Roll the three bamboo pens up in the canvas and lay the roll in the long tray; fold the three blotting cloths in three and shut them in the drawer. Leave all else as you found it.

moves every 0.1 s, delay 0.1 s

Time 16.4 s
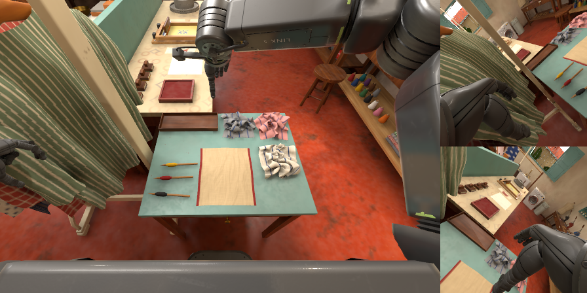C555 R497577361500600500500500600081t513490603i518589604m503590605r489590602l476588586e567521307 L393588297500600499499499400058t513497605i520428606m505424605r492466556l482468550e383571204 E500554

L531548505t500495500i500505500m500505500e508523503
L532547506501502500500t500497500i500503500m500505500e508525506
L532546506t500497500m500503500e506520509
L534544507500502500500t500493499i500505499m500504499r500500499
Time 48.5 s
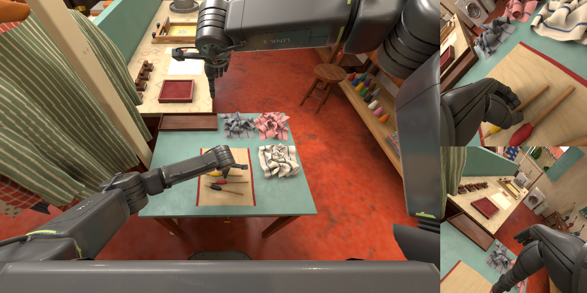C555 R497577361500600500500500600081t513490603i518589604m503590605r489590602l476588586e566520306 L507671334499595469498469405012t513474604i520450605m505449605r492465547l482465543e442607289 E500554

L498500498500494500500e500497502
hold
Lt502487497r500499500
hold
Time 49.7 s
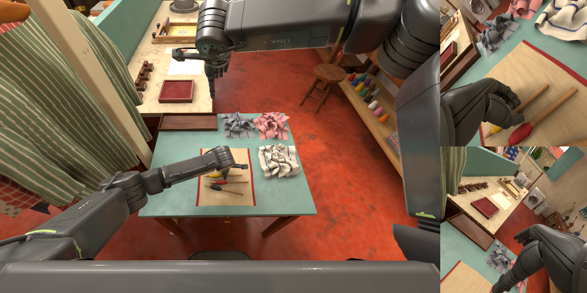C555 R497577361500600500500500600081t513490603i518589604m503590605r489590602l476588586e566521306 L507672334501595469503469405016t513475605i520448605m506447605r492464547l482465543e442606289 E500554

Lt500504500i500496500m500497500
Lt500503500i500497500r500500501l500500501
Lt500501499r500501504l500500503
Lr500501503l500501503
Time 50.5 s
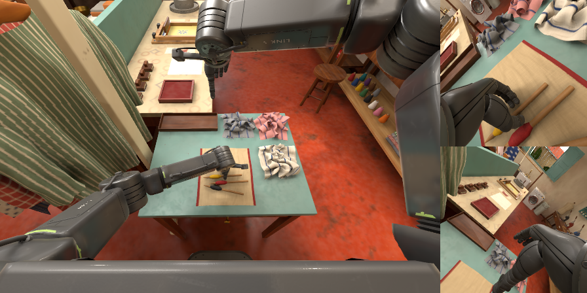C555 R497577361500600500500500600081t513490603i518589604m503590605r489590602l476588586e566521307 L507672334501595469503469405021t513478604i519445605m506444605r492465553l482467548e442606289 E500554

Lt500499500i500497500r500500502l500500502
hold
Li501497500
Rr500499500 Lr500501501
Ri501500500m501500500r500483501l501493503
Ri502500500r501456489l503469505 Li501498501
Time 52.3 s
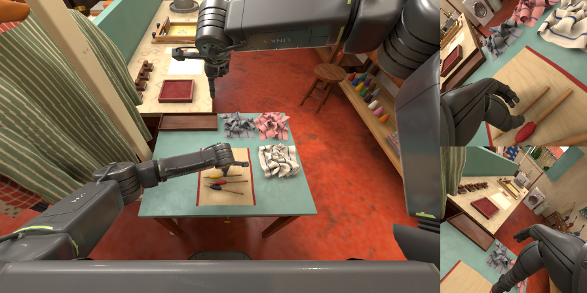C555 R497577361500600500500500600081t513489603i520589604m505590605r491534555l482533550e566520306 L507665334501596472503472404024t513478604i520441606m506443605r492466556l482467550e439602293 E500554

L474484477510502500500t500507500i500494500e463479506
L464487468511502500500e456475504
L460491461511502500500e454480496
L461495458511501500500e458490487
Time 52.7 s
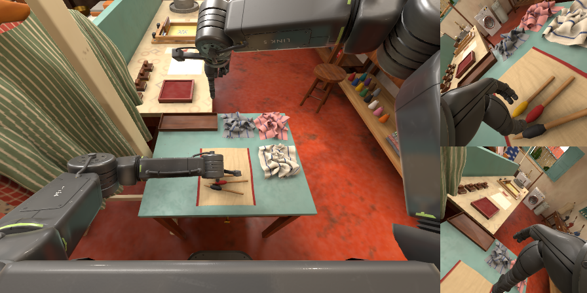C555 R497577361500600500500500600081t513489603i520589604m505590605r491534555l482533550e566520306 L499660329501599483502483401039t513486604i520435605m506435605r492466556l482467550e427595295 E500554

L469504460511501500500
L477514464511501500500
L485522471509501501500e488519476
L490524477507500501500
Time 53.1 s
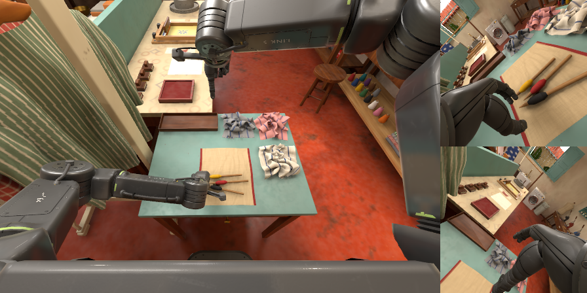C555 R497577361500600500500500600081t513489603i520589604m505590605r491534555l482533550e566521307 L487662315501600498500498400040t513487604i520434605m506435605r492466556l482467550e415594290 E500554

L495517486
L498509493502500500500
L500502498501500500500
L501500499
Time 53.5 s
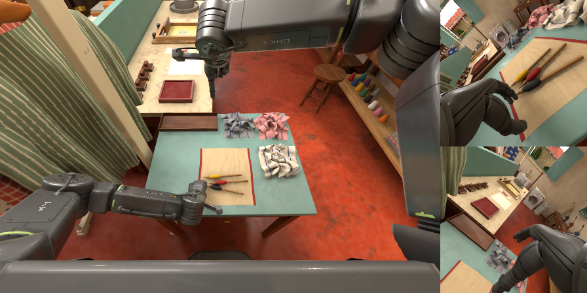C555 R497577361500600500500500600081t513489603i520589604m505590605r491534555l482533550e566521307 L485668310500600503500503400040t513487604i520434605m506435605r492466556l482467550e414599284 E500554

hold
hold
R499501497499499502500
R494504493497498506500
R486508488493496513500
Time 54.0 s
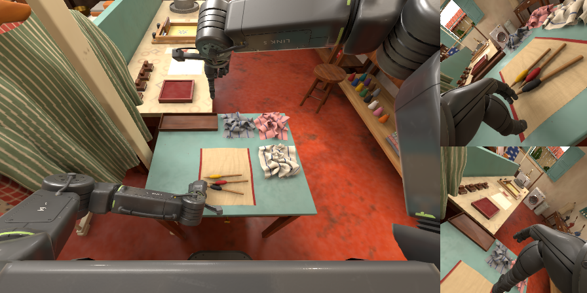C555 R497578361499600499499501600081t513489603i520589604m505590605r491534555l482533550e566521307 L486668310500600503500503400040t513487604i520434605m506435605r492466556l482467550e414599284 E500554

R478510481489494520500
R471510475485493529500e521534507
R466505469482493537500e528544506
R458502461475497545500
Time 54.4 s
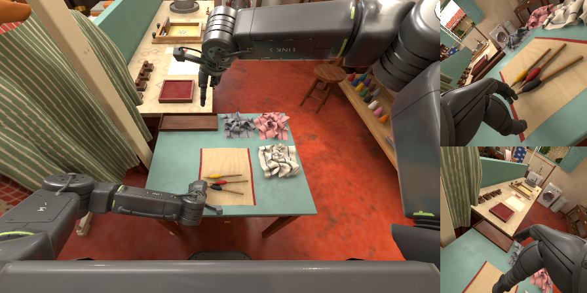C555 R488581354475596485491513599081t513489603i520589604m505590605r491534555l482533550e571527308 L486668310500600503500503400040t513487604i520434605m506435605r492466556l482467550e414599284 E500554

R449499452466504552500
R444491446454510557500
R448479449443515560500
R461465460434518562500
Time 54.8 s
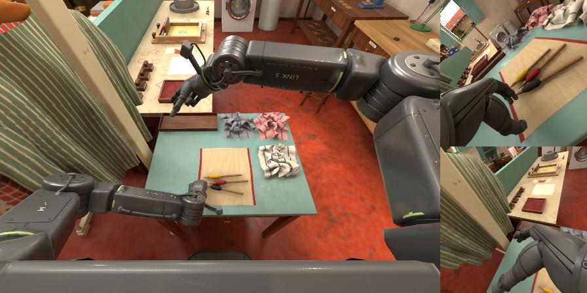C555 R471580339432561459480538590081t513489603i520589604m505590605r491534555l482533550e577545310 L485667310500600503500503400040t513487604i520434605m506435605r492466556l482467550e413599284 E500554

R480456478425521563500
R500454496416523564500e507587476
R521462516407523564500e505588467
R541480533402521565500
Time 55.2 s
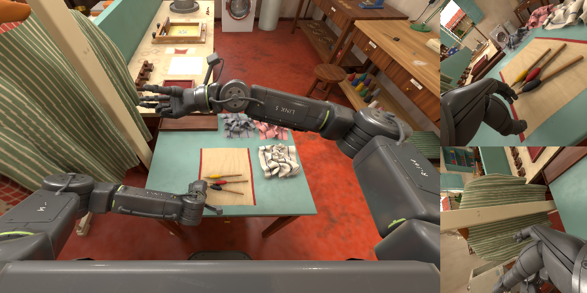C555 R461563330412463469453575546081t513489603i520589604m505590605r491534555l482533550e580570307 L486667310500600503500503400040t513487604i520434605m506435605r492466556l482467550e414599284 E500554

R559506546400519566500
R573535550401519567500e500579439
R582565545403520567500e500571433
R585589531408523567500e500560428
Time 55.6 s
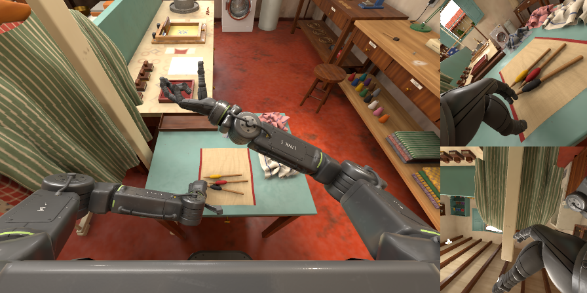C555 R483563350473437573404525486081t513489603i520589604m505590605r491534555l482533550e582598291 L485668310500600503500503400040t513487604i520434605m506435605r492466556l482467550e414599284 E500554

R584607512414526566500e500551425
R579615491421530563500e499540424
R572616471428533558500e500531426
R563610455435536551500e500522429
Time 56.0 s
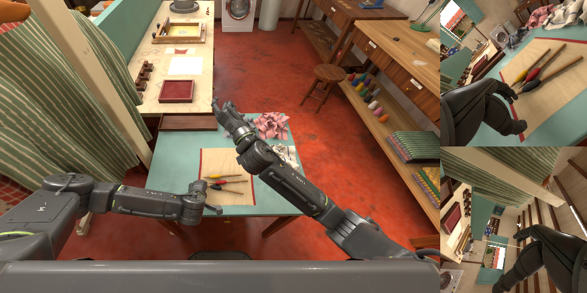C555 R513602355516531594416454529081t513489603i520589604m505590605r491534555l482533550e583616267 L485668310500600503500503400040t513487604i520434605m506435605r492466556l482467550e414599284 E500554

R554599443443536544500e500515435
R545585437450535536500e500509441
R537570436457533529500e500505448
R529555440464529523500e499501457
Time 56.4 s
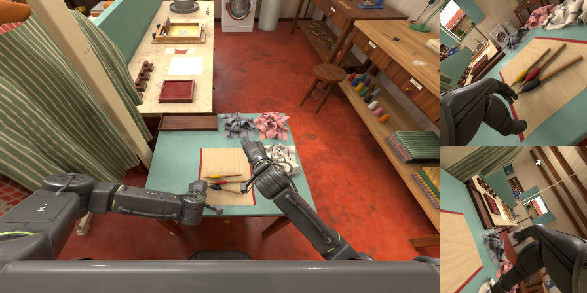C555 R531637335513588545465462586081t513489603i520589604m505590605r491534555l482533550e584622244 L485668311500600503500503400040t513487604i520434605m506435605r492466556l482467550e414599285 E500554

R522541448471524517500e499500466
R515528459479518512500e499499475
R510517473486512507500e499499485
R505508486492507503500e499499493
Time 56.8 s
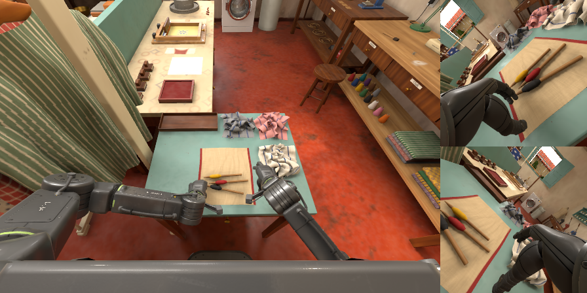C555 R538651318501599512496488599081t513489603i520589604m505590605r491534555l482533550e584622231 L485667311500600503500503400040t513487604i520434605m506435605r492466556l482467550e414599285 E500554

R501503494e499500499
hold
hold
hold
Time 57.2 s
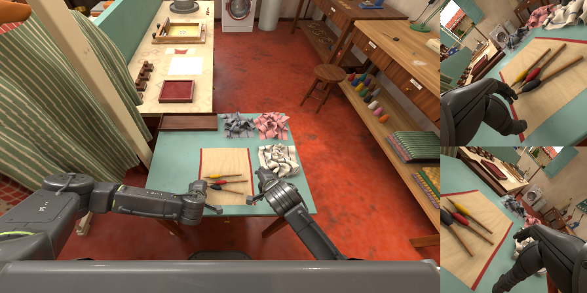C555 R539653315500600507500493600081t513489603i520589604m505590605r491534555l482533550e584622229 L485668311500600503500503400040t513487604i520434605m506435605r492466556l482467550e414599285 E500554

hold
hold
R500499499
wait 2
R498502497t500504501i500493501m500496500 L499500499t500495500i500505500m500505500
R497506496t500510501i500487501m500490500 Li500502500m500502500r500500499
R494510494t500511501i500486501m500488500 L499501499t500498500i500502500m500502500r500500499
R493513493499500500500t500513500i500488500m500488500 L500501498t500499500i500501500m500501500
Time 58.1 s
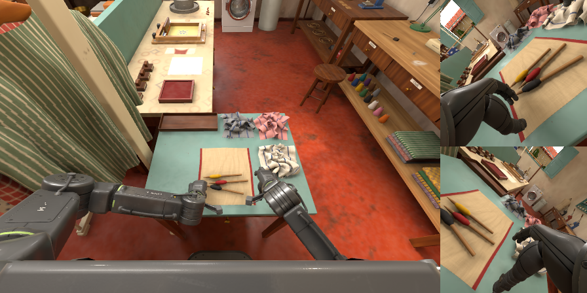C555 R538653315500600507500493600078t513494604i520582605m505585605r491534555l482533550e584622228 L485668311500600503500503400034t513484604i520437605m506438605r492466556l482467550e413599285 E500554

R492514493t500512500i500489500m500488500 L500502498t500495499i499504499m500504499l500500499
R492514493t500512500i500489500m500488500 L500502498t500499500i500501500m500501500l500501500
R493514494499500500500t500513500i500490500m500488500 Lt500495499i500503499m500503499l500500499
R493513494t500505500i500495500m500495500 L500501499t500502501i500500501m500499501r500500501l500500501
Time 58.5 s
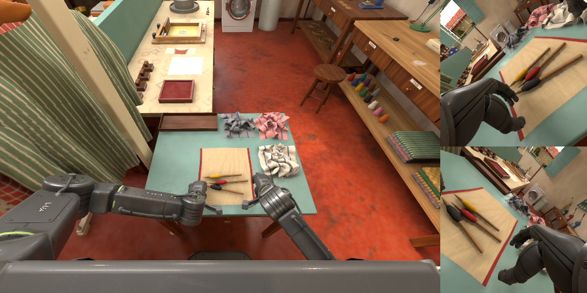C555 R536658313500600506500494600047t513509605i520567606m505570605r491534555l482533550e582622227 L485668311500600503500503400028t513480604i520440605m506440605r492466555l482467550e414599284 E500554

R495512494499500500500t500503500i500497500m500495500 L500502499
R495511495t500503500m500497500 L500502498
R496510496499500500500t500509499i500494499m500495499r500500499 L500502498
R497510497t500501500i500499500m500498500r501500500
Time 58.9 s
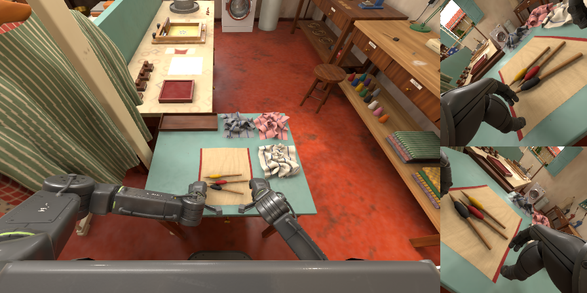C555 R534663311500600505500495600034t513515605i520561606m505562605r491534555l482533550e580623225 L485669310500600503500503400031t513482605i520440606m506439606r492466556l482467550e414600284 E500554

R498510497t499500500i500501500 L500502499
R499509498t500498500r500500501 L500502499
R499509498 L500502499
R499508498 L500502499
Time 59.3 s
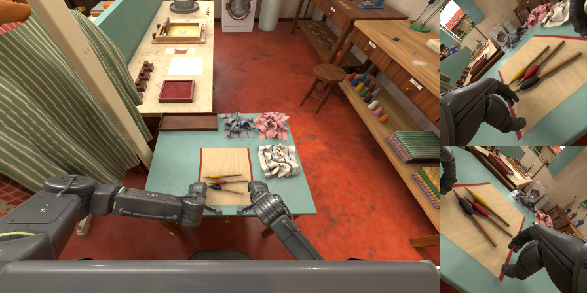C555 R533666310500600504500496600030t512518604i520560605m505560605r492534555l482533550e579623225 L485670310500600503500503400031t513482605i520440606m506439606r492466556l482467551e414600284 E500554

R499508498 L500502499
R499507498 L500502499
R499507498 L500502498
R499506499
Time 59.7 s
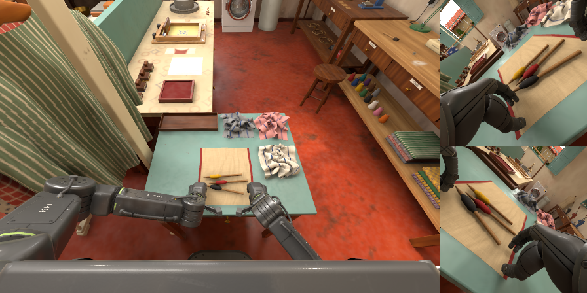C555 R533669310500600504500496600030t513518604i520561605m505560605r492534556l482533550e578623224 L485671310500600503500503400031t513482605i520440606m506439606r492466556l482467551e414600284 E500554

R500505499 L500501499
R500503499 L500501499
hold
hold
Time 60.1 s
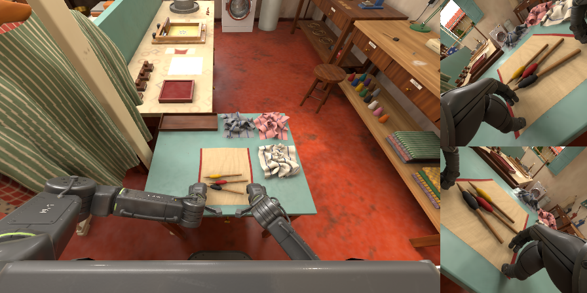C555 R533671310500600504500496600030t513518604i520561605m505560605r492534556l482533550e578623224 L485671310500600503500503400031t513482605i520440606m506439606r492466556l482467551e414601284 E500554

hold
R500501500 L500500500
R500502501 L500501500
R500503502 L500502501
R500503502 L500502500
